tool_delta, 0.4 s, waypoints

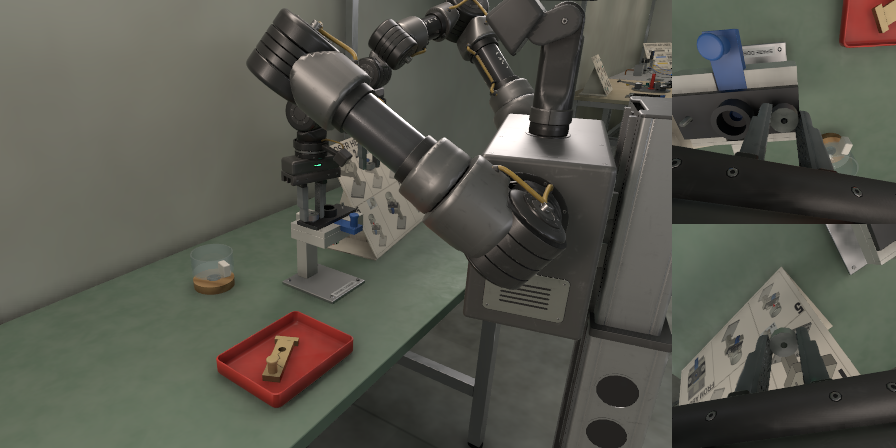R 81 335 1208, 0 100 0, -87 0 -49, 27. L -48 381 990, 0 100 0, -82 0 -57, 26. Camera 570, 0 38 93, 100 0 0

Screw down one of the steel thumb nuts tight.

R501500500499500501489 L500500500500500559490
